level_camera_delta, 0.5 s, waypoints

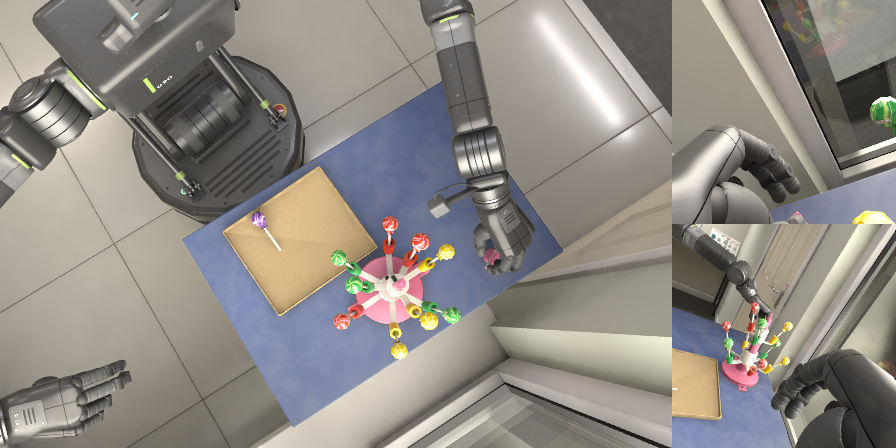R -339 838 -80, 38 89 24, 90 -42 12, 34, tips 15 22 125, 23 71 126, 6 71 126, -10 40 66, -21 39 59. L 260 993 102, -4 95 -30, -65 20 73, 17, tips 15 -31 124, 24 -62 125, 6 -63 125, -10 -40 66, -22 -39 59. Camera 1899, -1 99 16, 100 1 0

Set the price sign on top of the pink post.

R500501500500500500501t500500500i500500500m500501500r500500500l500500500 L523515520514473519501t500500500i500500500m500500500r500500500l500500500
